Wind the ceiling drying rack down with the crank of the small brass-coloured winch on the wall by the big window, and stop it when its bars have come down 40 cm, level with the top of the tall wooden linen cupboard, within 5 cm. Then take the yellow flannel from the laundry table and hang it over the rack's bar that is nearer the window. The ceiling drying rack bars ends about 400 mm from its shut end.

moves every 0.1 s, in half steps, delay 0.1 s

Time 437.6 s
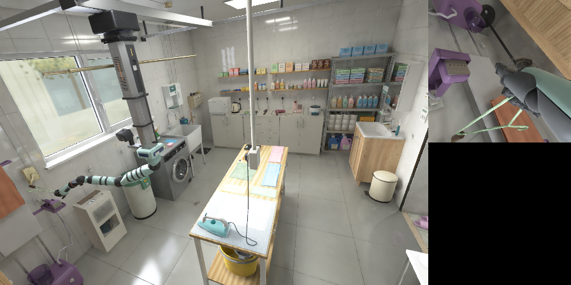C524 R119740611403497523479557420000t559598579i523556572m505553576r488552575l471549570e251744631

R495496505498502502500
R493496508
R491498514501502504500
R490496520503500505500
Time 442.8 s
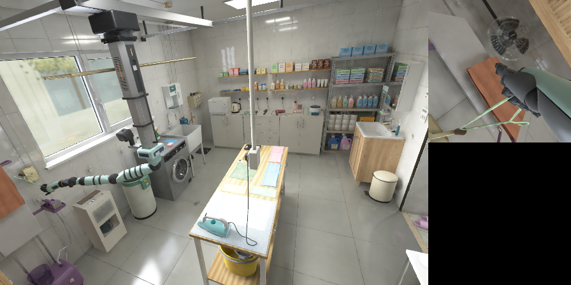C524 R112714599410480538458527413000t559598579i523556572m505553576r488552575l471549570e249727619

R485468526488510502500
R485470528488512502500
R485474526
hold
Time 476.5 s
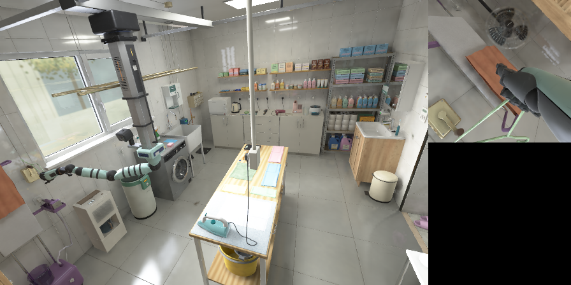C524 R118692608410498544458532415000t557599579i522552578m505553578r488551575l471549568e248718620

R507494505520486477500
R509492504520484477500t498501499
R509492506520484477500
R509494504518486480500
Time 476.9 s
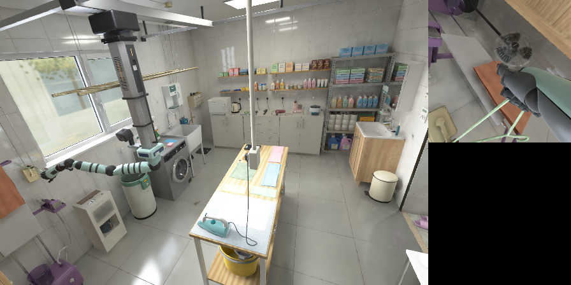C524 R119692608407507535472549418000t555600578i522552578m505553578r488551575l471549568e247705624

R506494501512492487500
R502498502
hold
Rt501499501
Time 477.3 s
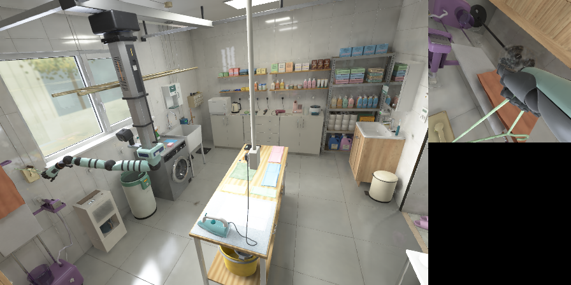C524 R120691608406510532478555419000t555600578i522552578m505553578r488551575l471549568e248697625

Rt502499501
hold
R498500502
R499500504500502502500t501500500
R497502505
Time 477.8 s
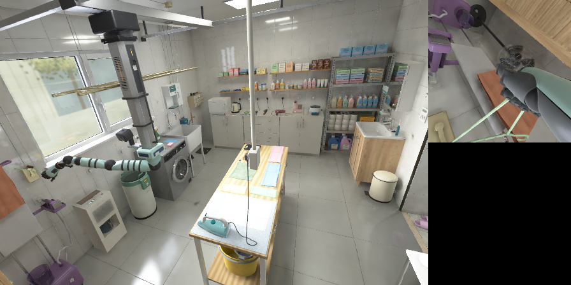C524 R120691609406510533477555419000t557599579i522552578m505553578r488551575l471549568e248697626

R496504503
R496500503498502502500
R496500503
R496500501496500503500
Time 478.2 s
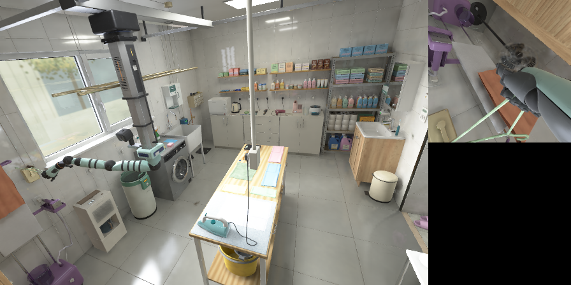C524 R119691609406509534476554419000t557599579i522552578m505553578r488551575l471549568e248698625

R493498506495500503500
R493498506495504505500
R491496508495508507500
R488496509494512509500t499500500
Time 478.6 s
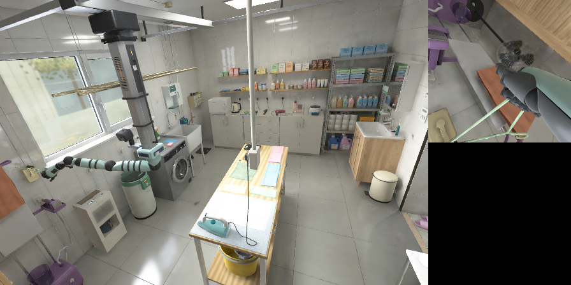C524 R118691609407507535473550418000t557599579i522552578m505553578r488551575l471549568e248700625

R486494509492516512500
R486496509489520515500
R483498508483524518500t499501499i500500499m500500499
R484498513484522513500
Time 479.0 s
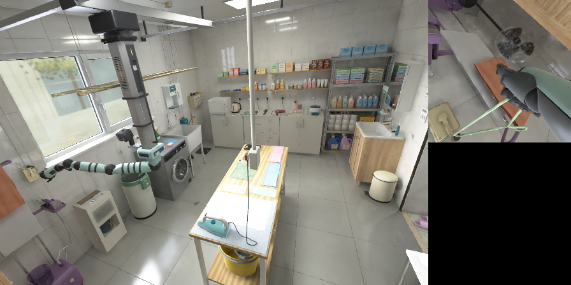C524 R117690607411501545459539418000t556599578i522553578m505553578r488551576l471549568e248706619

R489492525491516508500t498501499
R493488536496510501500
R496490540501508496500t499500500
R496488540503506493500
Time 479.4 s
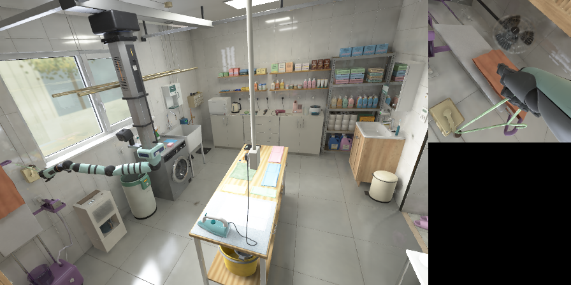C524 R118689610413502550455536419000t554600577i522553577m505553577r488551576l471549568e248706618

R498490539505504493500
R499490543507504492500
R499492543507504492500
R496492542505502493500
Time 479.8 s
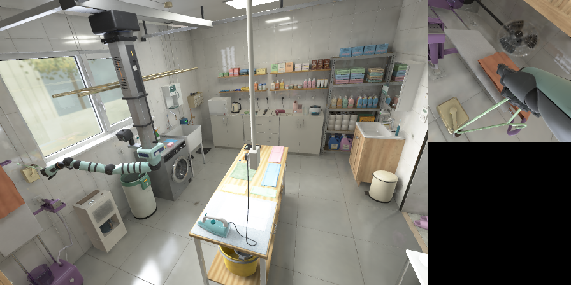C524 R120687614413506549458542420000t555600578i522553577m505553577r488551576l471549568e248704621

R496494540507502492500
R496496538505504495500
hold
hold
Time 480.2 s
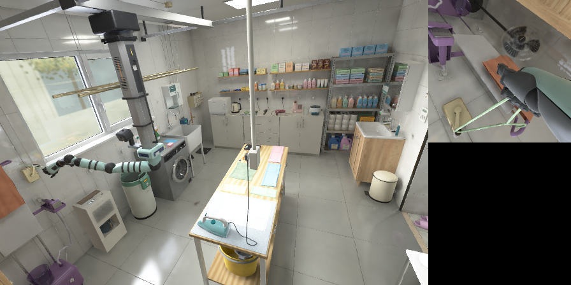C524 R121686617413509548461546421000t555600578i522553577m505553577r488551576l471549568e248702623

Rt501500500
hold
R490498522502504500500
R494496528
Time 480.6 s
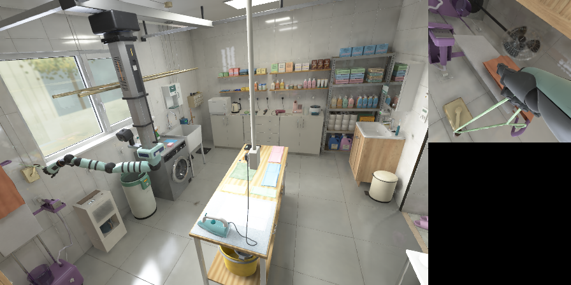C524 R121686617413510548461547421000t556600578i522553577m505553577r488551576l471549568e248701623

R495496536504502497500
R496500540505500493500
R496500542507500492500
R496502542509502492500
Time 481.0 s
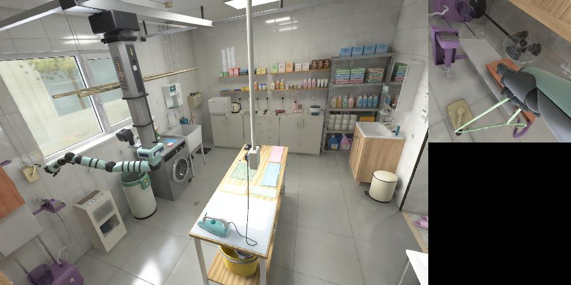C524 R123686622412513546467552421000t556600578i522553577m505553577r488551576l471549568e248700626

R496502542509500492500
R496502542509500494500
R496506542509500494500
R496506538509500492500
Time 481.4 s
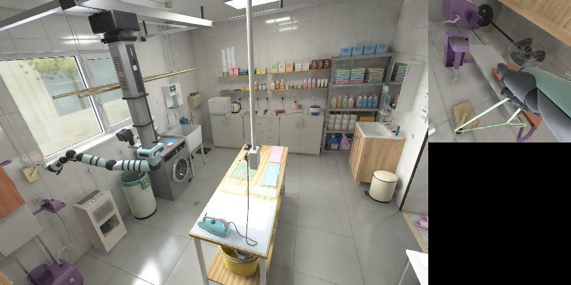C524 R125686626412516544472558424000t556600578i522553577m505553577r488551576l471549568e248698630

R496506540509500492500
R496508540509498494500
R496512538509498494500
R496510538509500494500
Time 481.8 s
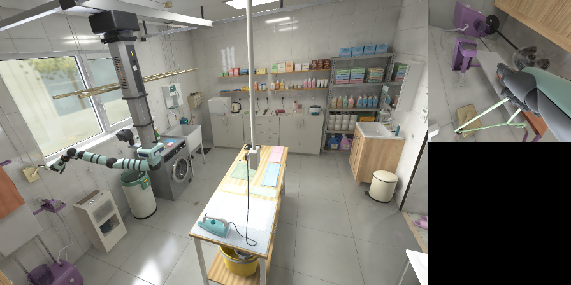C524 R127687630411519542479564426000t556600578i522553577m505553577r488551576l471549568e248694634

R493512536507500494500
R493514536507498496500
R495514536507498496500
R495516534505498497500
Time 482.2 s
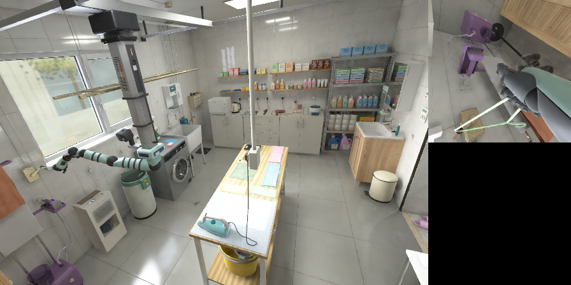C524 R128690634411521539485569429000t556600578i522553577m505553577r488551576l471549568e249692638

R492516532506498499500
R492518532506498499500
R492514528504500499500
hold
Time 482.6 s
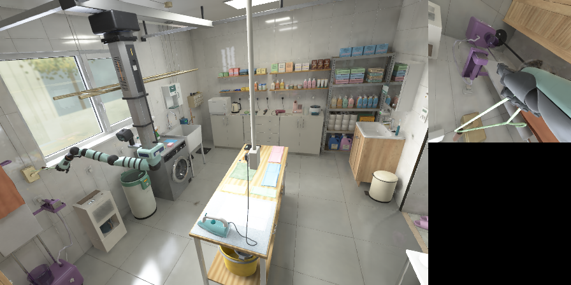C524 R129692638410523537490571431000t556600578i522553577m505553577r488551576l471549568e249692641

R489504515
hold
Ri500499499
R489506517502502502500
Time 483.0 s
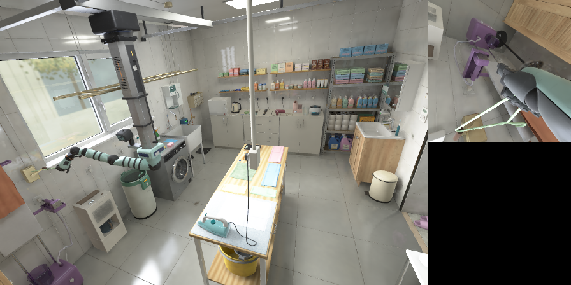C524 R129693638410523537490571431000t556600578i522553577m505553577r488551576l471549568e249692641

R490512522504498501500
R492516528504498501500
R492520528504498499500
R491520526506496499500
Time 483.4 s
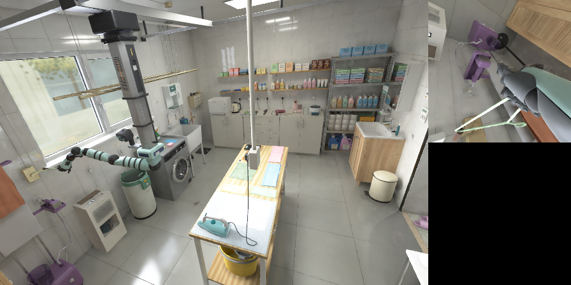C524 R130696640409524534494573432000t556600578i522553577m505553577r488551576l471549568e249692644

R491520524508496500500
R491522524508498500500
R490522522508498500500
R488520521508496500500
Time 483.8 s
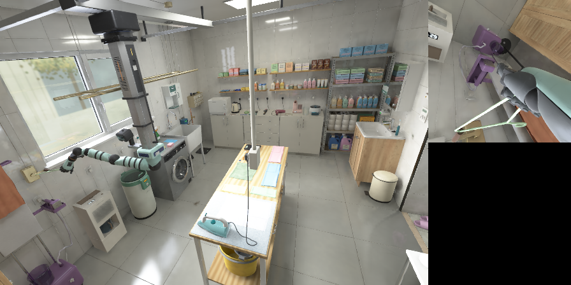C524 R131700642408525531499577436000t556600578i522553577m505553577r488551576l471549568e249694646

R488522519508496500500
R488520519508496500500
R489522517508496500500
R489520515509498502500
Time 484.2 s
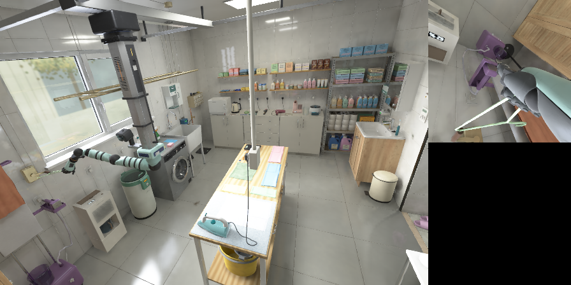C524 R131705644407525527504580441000t556600578i522553577m505553577r488551576l471549568e249695648

R486522513509498502500
R486524513507496503500
R486522513507496503500
R488522511507498505500
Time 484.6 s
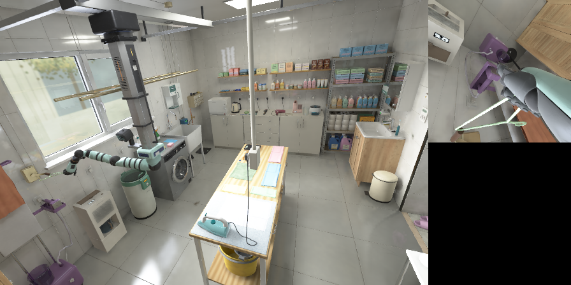C524 R131709645406525525507583444000t556600578i522553577m505553577r488551576l471549568e248699648

R487522507507498505500
R487522507505498505500
R485520507505498505500
R487516507
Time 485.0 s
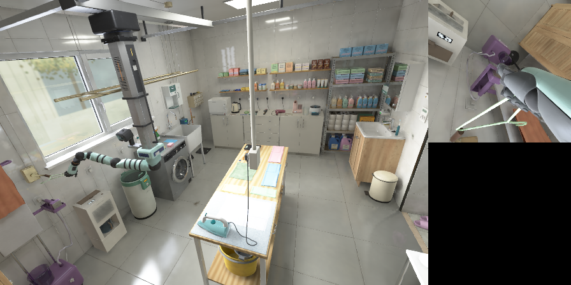C524 R131714644405524523509585448000t556600578i522553577m505553577r488551576l471549568e247705649

R487508507
hold
R488500509501502504500
Rm500500499
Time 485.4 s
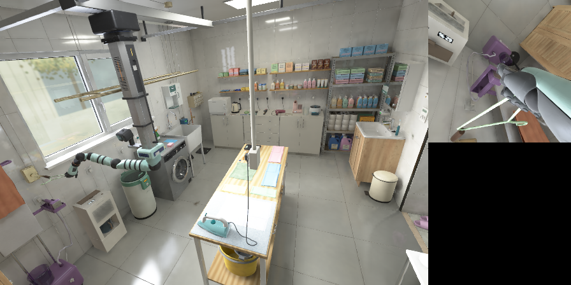C524 R131715644405523522509585448000t556600578i522553577m505553577r488551576l471549568e247706649

hold
hold
R487506505503502505500
R486516503503500505500
R486522503501498506500
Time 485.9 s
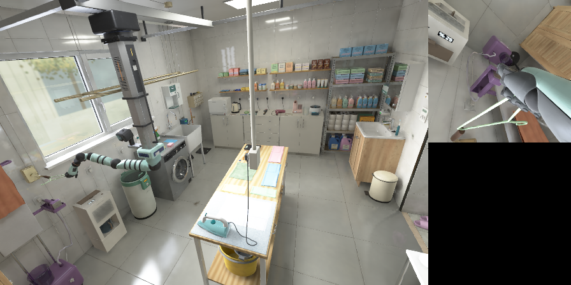C524 R130716644405523521509586449000t556600578i522553577m505553576r488551576l471549568e247708649

R486520503502500508500
R486520501502500508500
R485520497502500508500
R484520499500500508500
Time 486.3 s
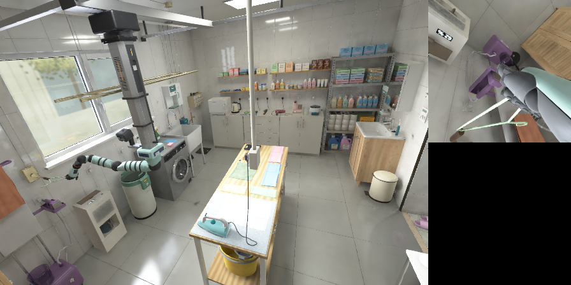C524 R130721643404520519508586450000t556600578i522553577m505553576r488551576l471549568e247715648

R483520497
R483518497500500508500
R483516495498500509500
R483518497498502509500
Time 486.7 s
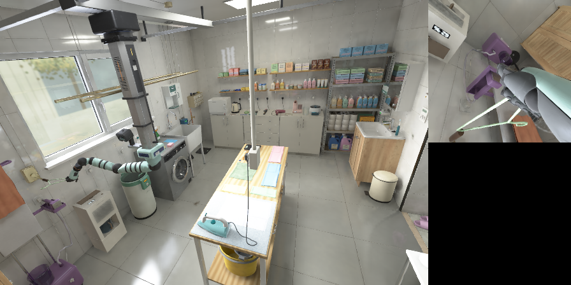C524 R129726640403518517507586449000t556600578i522553577m505553576r488551576l471549568e247721648

R481516496496502509500
R480516494496502509500
R480512494496502509500
R480514492496502509500
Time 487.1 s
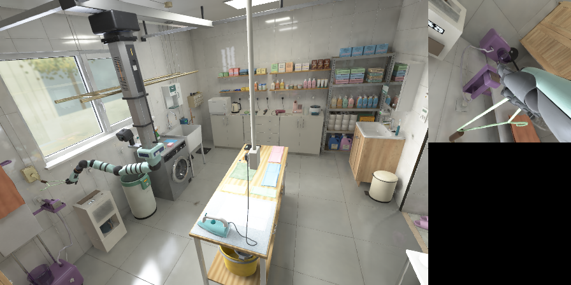C524 R128730638402514515504585447000t556600578i522553577m505553576r488551576l471549568e248727647

R480512492496502509500
R480512492494502509500
R478510490494504511500
R478510490494504511500
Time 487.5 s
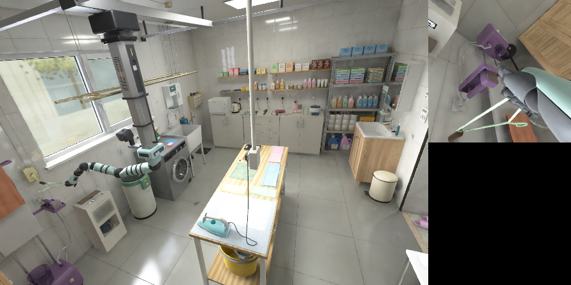C524 R127733635402511514501583444000t556600578i522553577m505553576r488551576l471549568e248732645

R480508490494504509500
R481500498
R482496504
hold
